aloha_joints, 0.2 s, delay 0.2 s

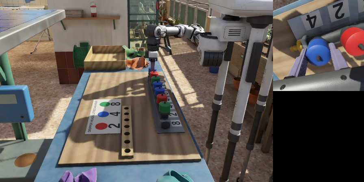R joints 93 96 -73 138 -74 97 -133, 525 -125 97, 1 0 -100, 1 100 0, 45. Torso joints 582. Base. Camera 577 1125 548, 3 -91 -42, -100 -3 0
[1.628, 1.671, -1.281, 2.403, -1.293, 1.688, -2.323, 0.41, 0.582, 0.000, 0.000, 0.000]

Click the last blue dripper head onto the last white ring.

[1.632, 1.669, -1.271, 2.399, -1.280, 1.691, -2.328, 0.54, 0.582, 0.000, 0.000, 0.000]
